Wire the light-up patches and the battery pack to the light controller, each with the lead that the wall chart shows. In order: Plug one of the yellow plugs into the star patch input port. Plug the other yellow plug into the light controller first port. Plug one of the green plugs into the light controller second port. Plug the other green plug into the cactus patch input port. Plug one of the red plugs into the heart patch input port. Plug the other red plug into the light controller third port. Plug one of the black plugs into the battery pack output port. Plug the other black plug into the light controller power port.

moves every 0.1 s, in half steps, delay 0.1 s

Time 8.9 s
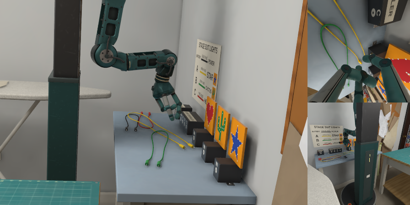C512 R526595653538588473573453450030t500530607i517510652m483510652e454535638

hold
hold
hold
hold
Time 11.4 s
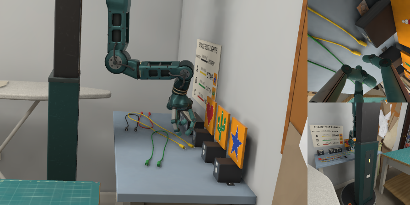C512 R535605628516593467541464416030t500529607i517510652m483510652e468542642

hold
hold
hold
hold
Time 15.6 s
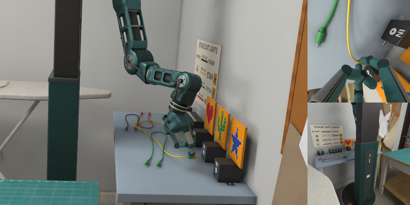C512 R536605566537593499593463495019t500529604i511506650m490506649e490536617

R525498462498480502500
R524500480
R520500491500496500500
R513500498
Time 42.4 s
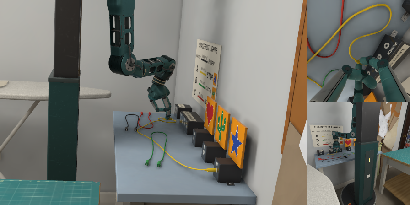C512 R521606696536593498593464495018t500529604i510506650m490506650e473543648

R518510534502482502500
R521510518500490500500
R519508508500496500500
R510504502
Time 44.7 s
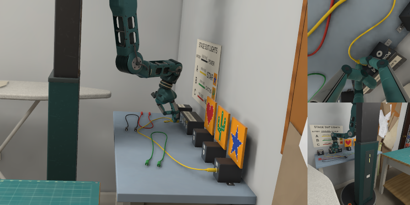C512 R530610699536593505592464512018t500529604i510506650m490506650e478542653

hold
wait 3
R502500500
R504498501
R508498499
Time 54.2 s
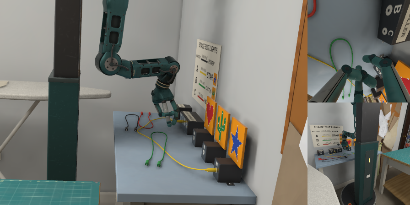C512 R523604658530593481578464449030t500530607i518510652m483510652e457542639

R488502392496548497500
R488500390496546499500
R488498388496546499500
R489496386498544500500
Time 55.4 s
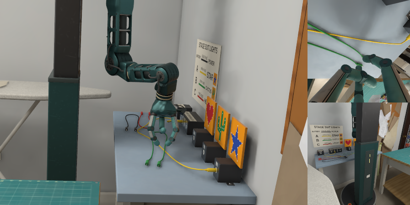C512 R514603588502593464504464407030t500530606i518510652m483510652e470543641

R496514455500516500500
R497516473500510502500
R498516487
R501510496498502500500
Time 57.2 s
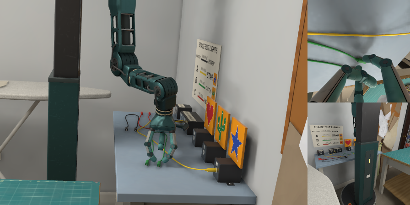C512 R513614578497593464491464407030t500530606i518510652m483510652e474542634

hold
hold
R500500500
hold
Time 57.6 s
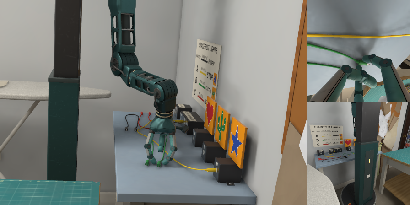C512 R513615578497593464491464407030t500530607i518510652m483510652e475542634

hold
Ri492495501m508495500
Ri484491491m516491491
Ri484491491m516491491
Ri484491490m516491490
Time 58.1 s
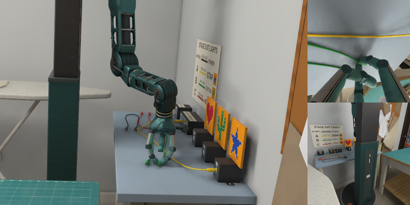C512 R513615578497593464491464407019t500530606i510506650m490506650e475542634

Ri485491489m516491489
hold
hold
hold
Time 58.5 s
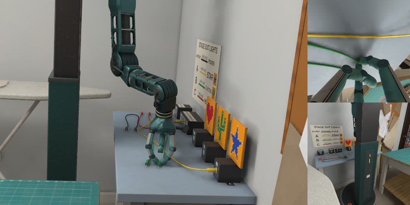C512 R513615578497593464491464407019t500530607i511506650m490506650e475542634

Rt500499498
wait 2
R500488500
R501476504500498500500
R504466523500492500500
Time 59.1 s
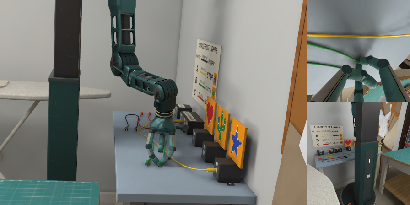C512 R513615578497593464491464407018t500529605i511506650m490506650e474542634

R506462544500482500500
R509470573500468500500
R513482594500458500500
R516492609500452500500
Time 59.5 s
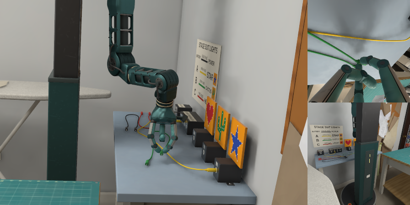C512 R515607587502593464504464407018t500529605i511506650m490506650e470543640

R518496613500450500500
R517498615500450500500
R516498613502450500500
R514498612502450500500
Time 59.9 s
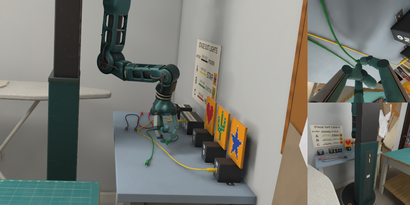C512 R518606611514593466537463415018t500529605i511506650m490506650e459542647

R511498614502448500500
R509498616502448500500
R507496613502448498500
R505498613502448498500
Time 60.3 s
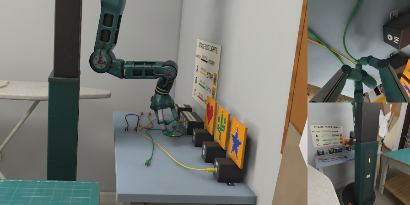C512 R521605636525593474566464434018t500529605i511506650m490506650e452541643

R503498615502448500500
R501498614502448500500
R499498614504448501500
R500498610504450501500
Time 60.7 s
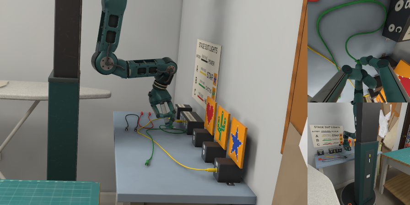C512 R521605660534593485586463464018t500529605i511506650m490506650e456542638

R501498604502452502500
R505500593502458502500
R512502579502464500500
R519506561502472500500
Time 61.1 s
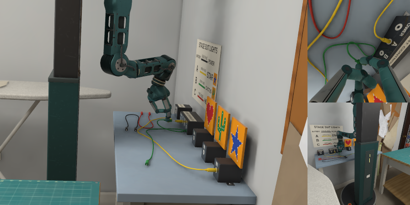C512 R521604682536593498593464496018t500529605i511506650m490506650e466543641

R523510543502480500500
R524510525
R520508512500496500500
R512504502
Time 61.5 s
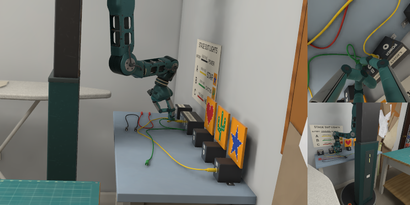C512 R525606693536593504593464510018t500529605i511506650m490506650e473543647

hold
hold
hold
hold
hold
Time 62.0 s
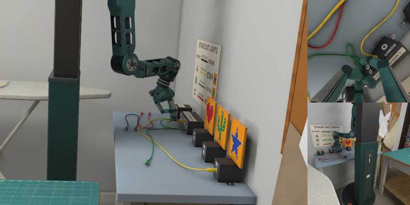C512 R527607693536593504593464511018t500529605i511506650m490506650e474542648

hold
R501502496
R504506491
R507508485500500502500
R510510481500498502500
R512508482
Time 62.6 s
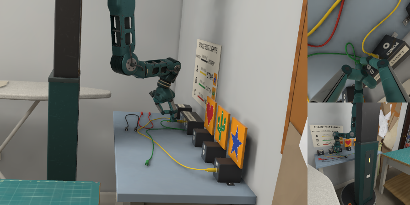C512 R528608691535594504593465511018t500529605i511506650m490506650e474542648

R511508484
R512506490
R511502496
R508500499500500500500
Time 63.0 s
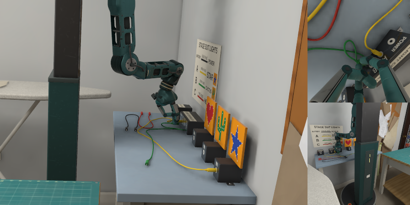C512 R530610688535594504593465511018t500529605i511506650m490506650e474542647

R506500501
hold
hold
hold
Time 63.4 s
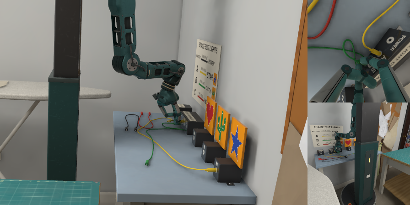C512 R531610688535594504593465511018t500529605i511506650m490506650e475542648

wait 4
R502500500
R506498501
R510498500
R512500500
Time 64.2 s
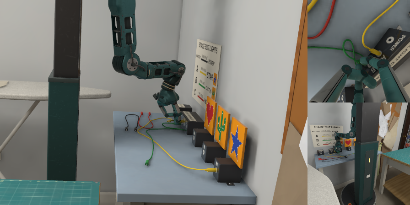C512 R532609688535594504593465511018t500529605i511506650m490506650e476542648

R514500501
R514500503
R514498503
hold
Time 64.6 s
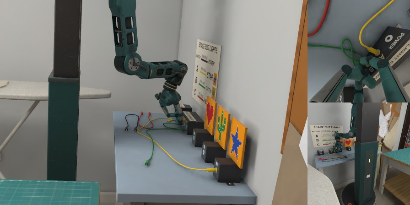C512 R534610688534594504593466512018t500529605i511506650m490506650e477542649

R506500501
R502500500
hold
R500500500
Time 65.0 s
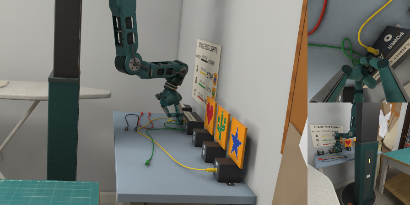C512 R534609688534594504593465511018t500529605i511506650m490506650e478542649

hold
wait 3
Rt500501502i508504499m492504499
Rt500500499
Ri508504499m492504499
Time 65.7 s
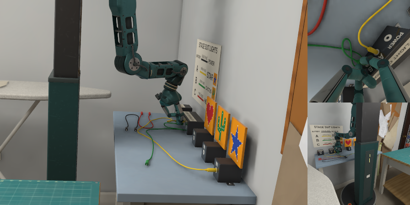C512 R534609688535594504593465511019t500529605i511506649m490506649e478542649

Ri506503501m494503501
Ri500500503m499500503
Rt500500501i497498503m502499503
Ri496498502m503498502
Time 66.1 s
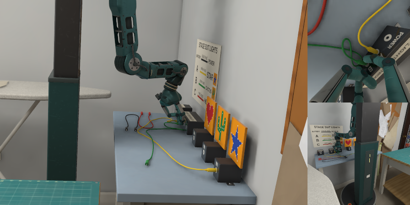C512 R534609688535594504593465511031t500529604i519511650m482511650e478542649

Rt500501501i498499501m502499501
Rt500501502i499499501
hold
Rt500500501
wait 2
R492500499
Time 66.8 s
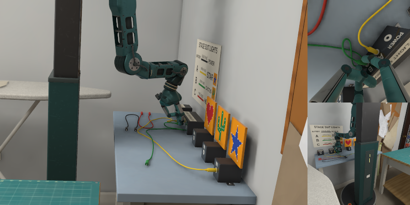C512 R534609688535594504593465511027t500530606i516509652m484509652e478542649

R484502499500502498500
R480504498501502496500
R484502499
R490502498500500498500
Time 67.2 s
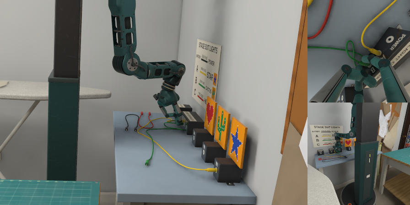C512 R532610688536593504593464510027t500529606i515509652m484509652e475542648

hold
hold
hold
hold
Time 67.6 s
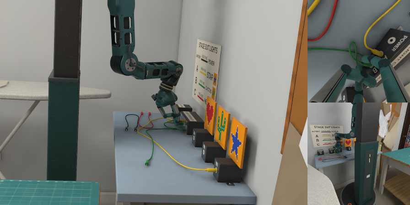C512 R530610688537593504592463510027t500530606i515509652m484509652e474543647

hold
hold
Ri486492493m514492494
Ri484491490m516491490
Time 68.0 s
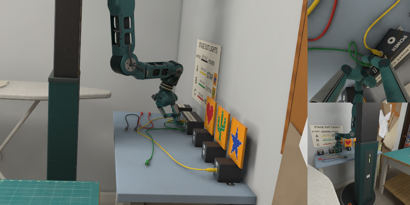C512 R530610688537593504592463510026t500530606i515509652m485509652e474543647

Ri484491490m516491490
Ri485491489m515491489
Ri485491489m515491489
Rt500500499
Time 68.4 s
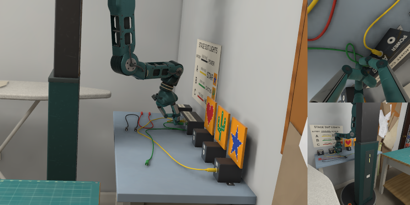C512 R531610688537593504592463510016t500529607i508505649m491505649e474543647

Rt500500498
hold
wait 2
R506500501
R512500502
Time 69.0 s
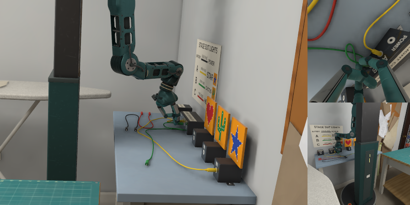C512 R531610688537593504592463510016t500530604i508505648m492505648e474543647

R520498504
R526498503
R530498504
R533498506t500499499
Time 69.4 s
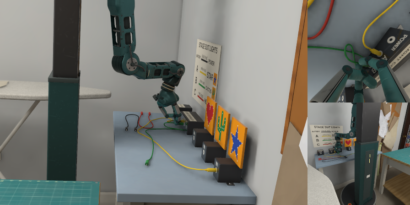C512 R532610688536593504593464511015t500529605i508504648m492505648e476542648

R533498506
R528500505
R528498505t500500501
hold
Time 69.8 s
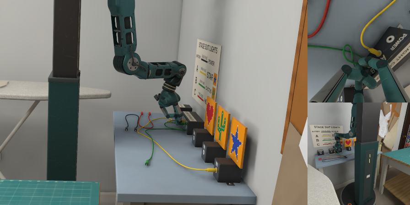C512 R533610688535594504593465511014t500529604i507504648m492505648e477542649

hold
R522498504
R514498503
R506498501
R500498500
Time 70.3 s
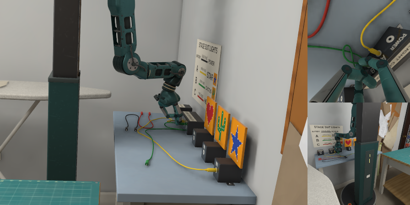C512 R533610688536593504593464511014t500529605i508504648m492505648e476542649

R498498502
R496498501t500500499
R496498499
hold
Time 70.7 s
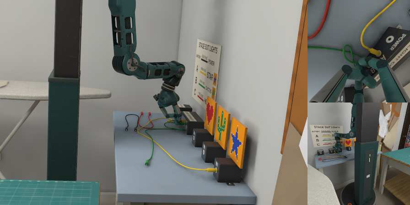C512 R533610688537593504592463510015t500529604i508504648m492505648e475542648

Rt500500501
Rt500500502
Rt500501502
hold
Ri503502499m498501498
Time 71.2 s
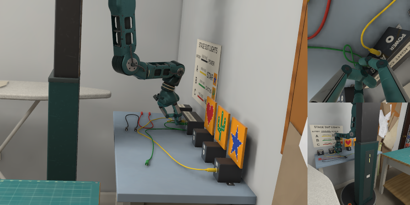C512 R532610688537593504592463510015t500529606i508505648m492505648e475542648

Rt500499498i508504499m492504499
Ri508504499
Ri509505501m491505500
Ri506503504m494503504
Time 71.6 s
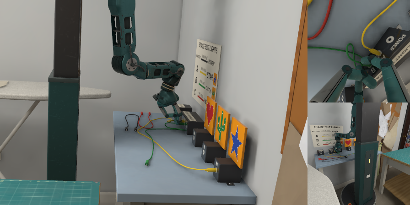C512 R532610688537593504592463510025t500529604i515508647m486508647e475542648

Ri502501504m498501504
Rt500501501m502499503
Rt500501502i498499502m502499502
hold
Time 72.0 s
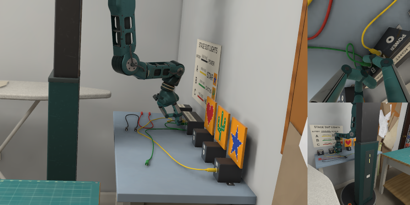C512 R532610688537593504592463510030t500529605i518511651m483510651e475542648

Rt500500502
Rt500500501m500500501
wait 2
R496488499500500502500
R493476497499502504500
R487468481499510506500
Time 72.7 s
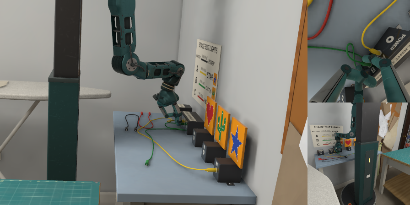C512 R532609688536593504592463510030t500530607i517510652m483510653e475542648

R483468460501522506500
R477478437501534504500
R475492418500544502500
R472502407500552500500
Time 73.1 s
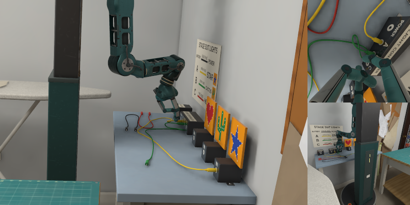C512 R528603680533594499594467496030t500530607i517510652m483510653e470543644

R473506403498556500500
R474506402498556500500
R474506400498554498500
R474504398498554498500
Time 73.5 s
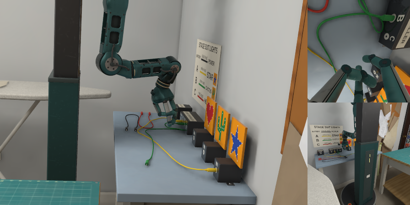C512 R522604659530595486585467459030t500530607i517510652m483510653e458542639

R475502396498554500500
R475502394496552499500
R475502392496550499500
R476498390496550499500
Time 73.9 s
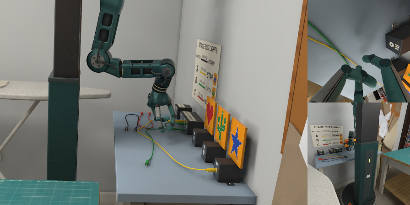C512 R517604636522594476563467430030t500530607i517510652m483510653e449541644

R476496388496548499500
R476496386496546499500
R475494383498546500500
R475492385498544502500
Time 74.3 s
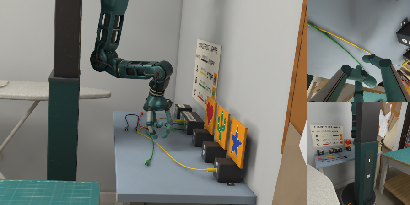C512 R511604612513594468534466412030t500530607i517510652m483510653e455541651

R477492392496540501500
R479496405496536501500
R483500417498530502500
R488506435498524502500
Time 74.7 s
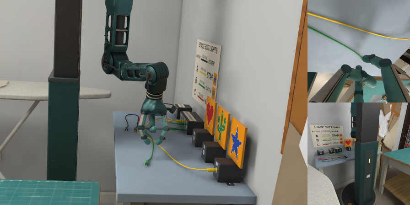C512 R506603589503594465506465406030t500530607i517510652m483510653e465543646

R491512451498518500500
R493518470498510500500
R497516485
R499510496500502502500
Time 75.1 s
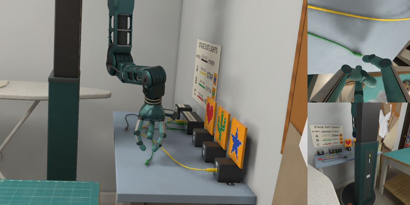C512 R503605578498593465493465407030t500530607i517510652m483510653e470543639

hold
hold
hold
hold
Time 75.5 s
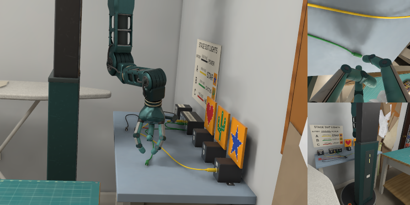C512 R503607578497593465492464407030t500530607i517510652m483510653e470543639

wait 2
R500506502
R501514504
R501524506500502500500
R499532506
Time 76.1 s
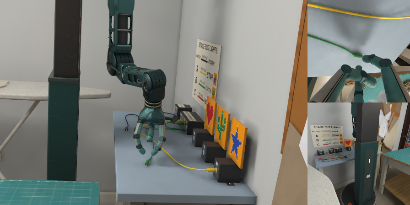C512 R503608578497593464492464407030t500530607i517510652m483510653e470543639

R499530504
R500524502
R500516500
R500510500
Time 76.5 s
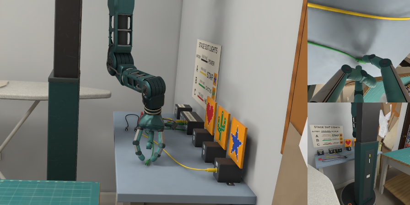C512 R503614579496593464491464407030t500530607i517510652m483510653e470543639

hold
R500502500
hold
hold
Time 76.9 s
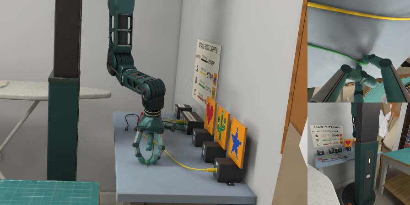C512 R503616579496593464491464407030t500530607i517510652m483510653e470543639

hold
Ri492495500m508495500
Ri484491491m516491491
Ri484491491m516491491
Ri484491490m516491490
